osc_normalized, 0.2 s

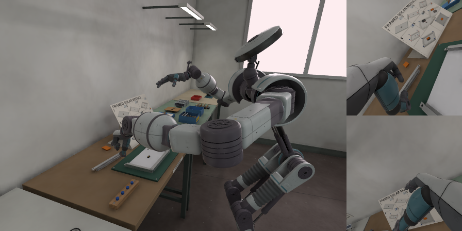R 609 -338 1165, 49 76 -43, 82 -57 -9, 119, tips 21 -14 152, 30 130 154, 6 130 155. L 828 147 873, 23 -2 -97, -62 77 -16, 16, tips 24 -33 134, 25 -84 136, 9 -54 93. Camera 549 1076 1385, 0 -95 -30, -100 -1 4

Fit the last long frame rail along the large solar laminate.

[0.000, 0.000, 0.000, 0.000, 0.000, 0.000, -1.00, 0.000, 0.000, 0.000, 0.000, 0.000, 0.000, 0.000, 0.000, 0.000, 0.091, -0.039, -0.020, -0.010, 0.085, 0.191, 0.73, 0.000, 0.000, 0.000, 0.000, 0.000, 0.000, 0.000, 0.000, 0.000]
